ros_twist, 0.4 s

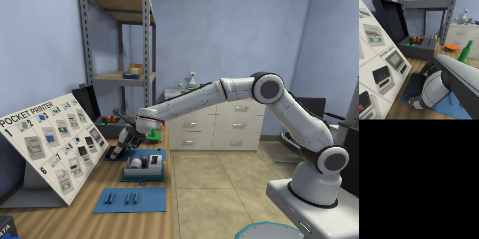R 836 -319 23, 55 -10 -83, -16 -99 1, 57, tips 21 13 177, 21 121 178, 9 62 105, -14 57 94, -30 56 85. Camera 741 499 426, -22 -93 -30, -98 22 4

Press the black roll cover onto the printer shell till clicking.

twist: {linear: {x: 0.000, y: 0.001, z: 0.002}, angular: {x: 0.00, y: 0.00, z: 0.00}}
gripper: {position: 0.040}
thumb: {thumb_x: 0.002, thumb_y: 0.021, thumb_z: 0.000}
index: {index_x: 0.002, index_y: -0.023, index_z: 0.000}
middle: {middle_x: 0.000, middle_y: 0.000, middle_z: -0.012}
ring: {ring_x: 0.000, ring_y: -0.002, ring_z: -0.009}
little: {little_x: 0.001, little_y: 0.000, little_z: -0.008}
